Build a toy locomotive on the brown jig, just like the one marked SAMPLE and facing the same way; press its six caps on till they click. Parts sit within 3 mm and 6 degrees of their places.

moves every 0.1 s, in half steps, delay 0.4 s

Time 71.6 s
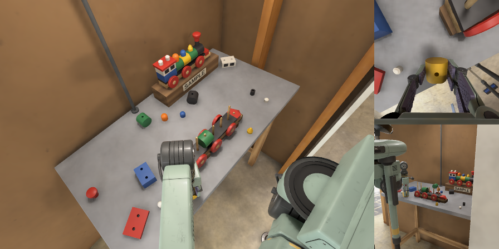C553 R487660299500600500597500525046e498598209

R536426544501530498500
R547420559499538497500
R560424574498548499500
R565438581501554498500
R569452583501556498500
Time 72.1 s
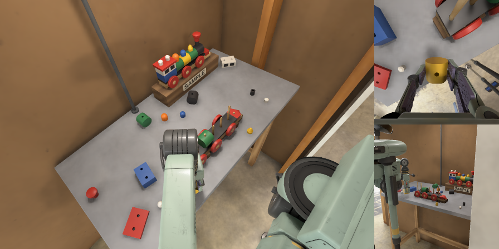C553 R490650302499600500598501519046e496594212

R566462584501554498500e433492623
R548474584501550498500e437506623
R526486584501546498500
R507496586501542498500
R495502582502538501500
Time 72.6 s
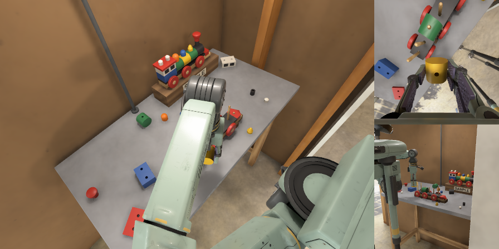C553 R505632320500600500597500476046e483583234

R493506568502530501500
R493506546502520501500
R496504522502512501500
R498502508
hold
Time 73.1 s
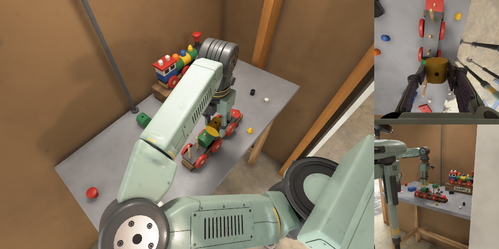C553 R512629342501600499579499439046e472583263

hold
hold
hold
hold
R500510500
R500522500
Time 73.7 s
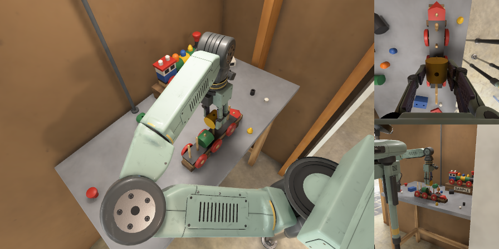C553 R511630349500600500572500431046e471584269

R500524500
R500520500
R500526500
R500536500
R500548500
R500552500
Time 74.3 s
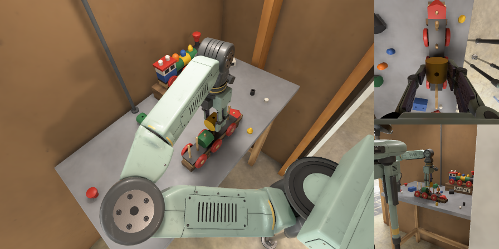C553 R511634349500600500573500431046e470586269

R501542498
R500526500
R500514500
R500506500
hold
